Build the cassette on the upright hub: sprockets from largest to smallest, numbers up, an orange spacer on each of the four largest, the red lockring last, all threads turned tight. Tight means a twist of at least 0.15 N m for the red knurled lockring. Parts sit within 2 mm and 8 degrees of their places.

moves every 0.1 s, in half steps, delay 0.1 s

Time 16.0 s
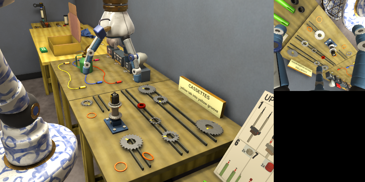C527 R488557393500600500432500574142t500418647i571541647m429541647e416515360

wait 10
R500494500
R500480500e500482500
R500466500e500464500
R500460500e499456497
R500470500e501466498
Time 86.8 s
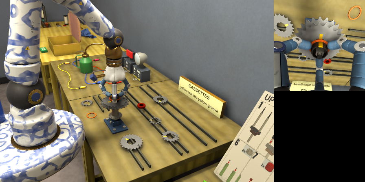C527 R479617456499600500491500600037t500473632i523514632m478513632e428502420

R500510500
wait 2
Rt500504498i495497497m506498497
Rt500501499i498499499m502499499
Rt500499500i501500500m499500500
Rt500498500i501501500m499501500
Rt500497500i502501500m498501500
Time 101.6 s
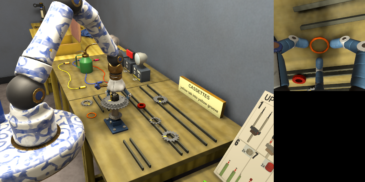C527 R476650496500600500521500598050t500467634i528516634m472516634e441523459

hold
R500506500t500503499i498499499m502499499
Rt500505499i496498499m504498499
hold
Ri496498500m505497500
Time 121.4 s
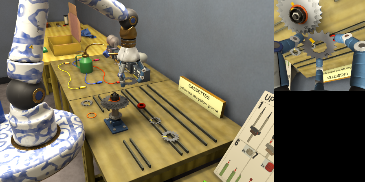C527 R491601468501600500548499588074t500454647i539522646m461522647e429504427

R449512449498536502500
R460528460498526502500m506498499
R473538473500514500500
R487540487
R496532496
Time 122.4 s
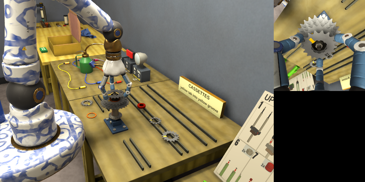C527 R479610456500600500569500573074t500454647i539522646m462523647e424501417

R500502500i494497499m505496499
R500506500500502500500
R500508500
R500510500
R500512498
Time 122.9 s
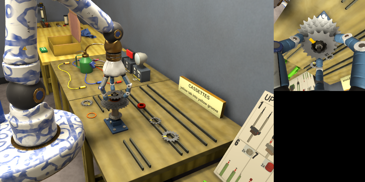C527 R479611456500600500570500572074t500454647i539522646m461523646e424501418

R500514498
R500514500
R500510500
hold
hold
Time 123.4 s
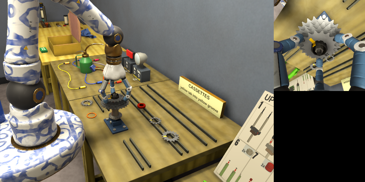C527 R479615456500600500570500572074t500454647i539522646m461523646e426502420

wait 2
Rt500502500i497498500m503498500
Rt500501500i500500501m500500501
Rt500499500i501501500m499501500
Rt500498500i501501500m499501500
Rt500497500i502501500m498501500
Rt500497500i502501500m497501500
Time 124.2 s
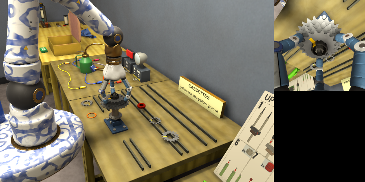C527 R479615456500600500570500572078t500453647i540523647m460524647e426502420

Rt500499500i503501500
Ri502501500
R500492500t500506500i495497498m506497498
R500482500t500511494i490494492m510494492
R494462503t500512491i489494491m510494491
R487442509t500511488i495497494m505497494
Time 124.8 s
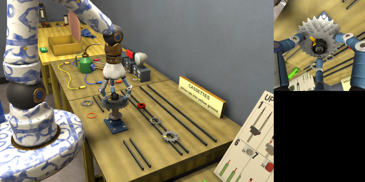C527 R479613456500600500570500572070t500456646i537521644m463521644e425502419

R464444521t500504494i496498494m504498494
R436466538m503498495
R412486552
R406498557t500501499
R408516553t500502501i497498499m503499499
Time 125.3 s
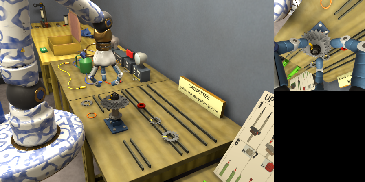C527 R466603463500600500570500572052t500465636i529517635m471516634e420500410

R415538550t500505501i491495496m508495497
R432564539500500502500t500500499i500500499m499500500
R455588526t500500498i503501501
R479602512
R494608503i502501501
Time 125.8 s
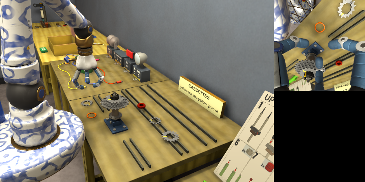C527 R447615474500600499570500572046t500467635i527515633m473515633e419501418

R500606498e515524594
R504596496
R507578495
R509552495
R507528495
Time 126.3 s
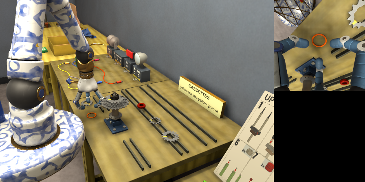C527 R447640475500600499570501572050t500467634i528516634m471516633e424507440

hold
hold
hold
R502510500500498500500
R506520501
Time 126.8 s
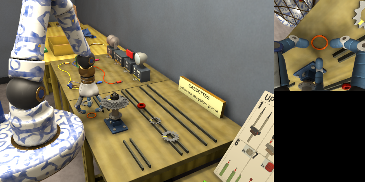C527 R448644474500600500570500572050t500467634i528516634m471516633e426509443

R506528499
R504530498
R502528498
R502520500
R500510500
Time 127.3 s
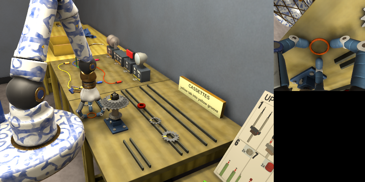C527 R449650474500600499569501572050t500467634i528516634m471516633e430513449

hold
Rt500505499i496498500m505498500
hold
hold
R500504498500500500500i495497500m505497500
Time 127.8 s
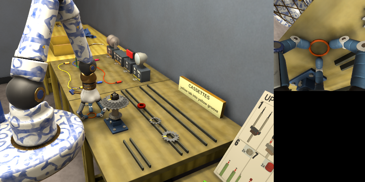C527 R449651474500600500569500572044t500471633i526515633m474515633e430513449

Rt500506500m505497500
Rt500503500i499500500m501500500
Rt500505498i497498498m503499498
Rt500505497i495497497m505497497
R500498500
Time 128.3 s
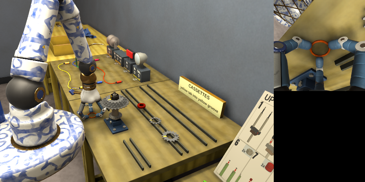C527 R449651474500600500569500572039t500474633i525515632m476515632e430513449

R500486500m504496498
R498476500i494497498m505496498
R498470500
R500476498t500505498i493496497m506496497
Ri492496496m507496496
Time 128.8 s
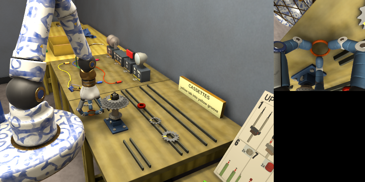C527 R449646474500600500569500572038t500474633i524514632m476514632e428511446

R500496500
hold
hold
R498488502
R496472504
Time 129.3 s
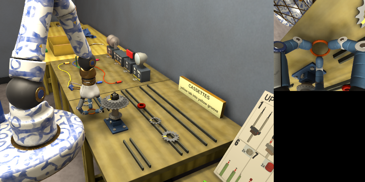C527 R449645474500600500569500572038t500474633i524514632m476514632e427510445

R494444503
R494418503
R496398502
R500390500
R506388497
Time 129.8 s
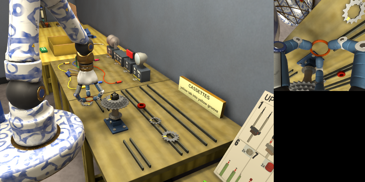C527 R447626475500600501569500572038t500474633i524514632m476514632e421503430

R517390490
R541406474
R564428460
R583456450
R592482445
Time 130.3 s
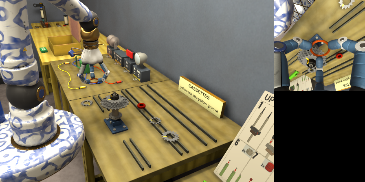C527 R457603469500600501569500572038t500474633i524514632m476514632e419500409

R592502445
R581514450
R560530462
R536540477
R517540490
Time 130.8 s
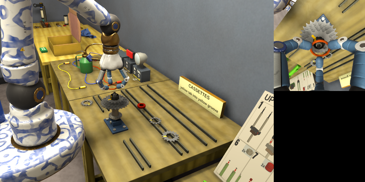C527 R477606457499600500569500572038t500474633i524514632m476514632e422500413

R506534497
R502520498500500498500
hold
hold
hold
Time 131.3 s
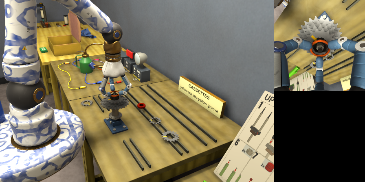C527 R478611456500600500569500572038t500474633i524514632m476514632e424501417

Rt500506497i491497496m508496496
R502502500
R502504500
R500508500
R500512500
R500514500
R500516500
